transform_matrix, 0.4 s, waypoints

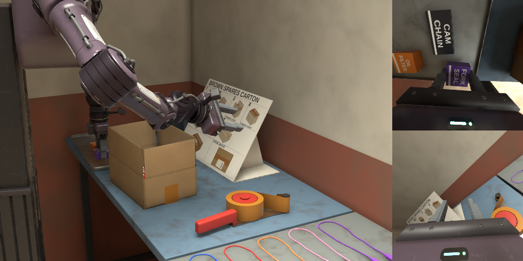R 521 -115 1098, 86 39 -33, 11 -76 -63, 50. L 140 338 868, 0 0 -100, 23 -97 0, 51. Base. Camera 162 -1506 1511, 17 94 -30, 98 -18 -1
right matrix: 0.499 0.109 0.860 0.521 -0.510 -0.765 0.393 -0.115 0.701 -0.635 -0.326 1.098; gripper: 0.050
left matrix: 0.973 0.231 0.003 0.140 0.231 -0.973 -0.001 0.338 0.003 0.001 -1.000 0.868; gripper: 0.051
base: 0.000 0.000 0.000

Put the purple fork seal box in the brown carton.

right matrix: 0.499 0.109 0.860 0.520 -0.512 -0.764 0.394 -0.115 0.699 -0.636 -0.325 1.098
left matrix: 0.989 -0.035 -0.145 0.149 -0.047 -0.996 -0.077 0.304 -0.141 0.083 -0.986 0.962; gripper: 0.041
